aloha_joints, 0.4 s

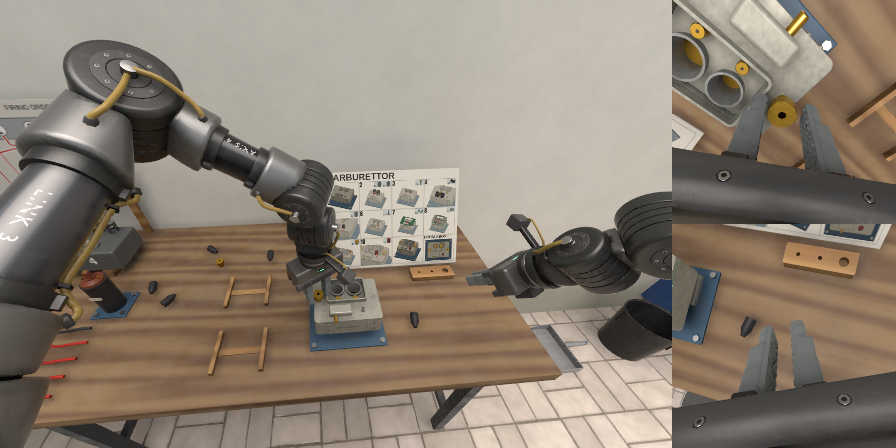R joints 110 56 -114 128 -48 -15 -59, 520 -250 1036, 46 34 -82, 59 -81 0, 14. L joints 114 8 -126 108 -52 13 -131, 480 94 977, 0 0 -100, -66 75 0, 31. Torso joints 768. Base. Camera 135 10 1475, 77 9 -63, 12 -99 0
[1.994, 0.136, -2.204, 1.888, -0.907, 0.234, -2.295, 0.28, 1.917, 0.971, -1.990, 2.233, -0.836, -0.266, -1.027, 0.12, 0.768, 0.000, 0.000, 0.000]

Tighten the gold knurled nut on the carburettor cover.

[1.959, 0.160, -2.144, 1.884, -0.975, 0.217, -1.807, 0.27, 1.917, 0.969, -1.989, 2.233, -0.836, -0.266, -1.025, 0.12, 0.768, 0.000, 0.000, 0.000]
